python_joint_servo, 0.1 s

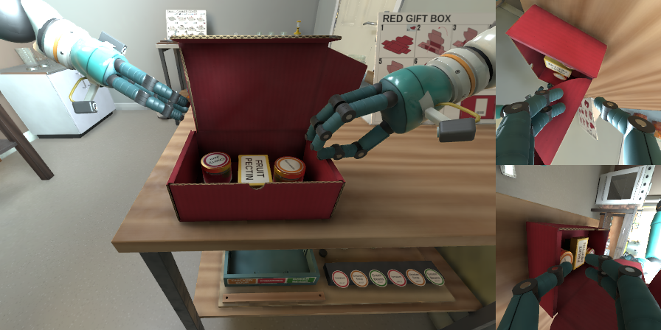R joints 52 68 -59 101 128 -45 -82, 436 -134 105, 5 82 -58, -15 58 80, 18, tips 0 -18 145, 12 18 146, -12 18 147. L joints 56 43 -38 71 -68 72 42, 534 91 133, -3 -83 -56, 93 19 -33, 43, tips 0 32 146, 12 -30 147, -12 -27 145. Torso joints 486. Base. Head -4 37. Camera 193 -5 257, 80 -6 -60, -7 -100 0
right.servo_j([0.904, 1.189, -1.027, 1.760, 2.233, -0.785, -1.436])
right.gripper.move(0.018)
right.move_thumb(0.000, -0.018, 0.145)
right.move_index(0.012, 0.018, 0.146)
right.move_middle(-0.012, 0.018, 0.147)
left.servo_j([0.980, 0.743, -0.658, 1.244, -1.187, 1.256, 0.739])
left.gripper.move(0.043)
left.move_thumb(0.000, 0.032, 0.146)
left.move_index(0.012, -0.030, 0.147)
left.move_middle(-0.012, -0.027, 0.145)
torso.move(0.486)
base.move(0.000, 0.000, 0.000)
head.move(-0.070, 0.646)

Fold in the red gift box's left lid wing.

right.servo_j([0.893, 1.176, -1.028, 1.745, 2.236, -0.787, -1.453])
right.gripper.move(0.039)
right.move_thumb(0.000, -0.038, 0.149)
right.move_index(0.012, 0.018, 0.147)
left.servo_j([1.002, 0.711, -0.696, 1.253, -1.194, 1.210, 0.930])
left.gripper.move(0.045)
left.move_thumb(0.000, 0.032, 0.145)
left.move_middle(-0.012, -0.031, 0.147)
torso.move(0.485)
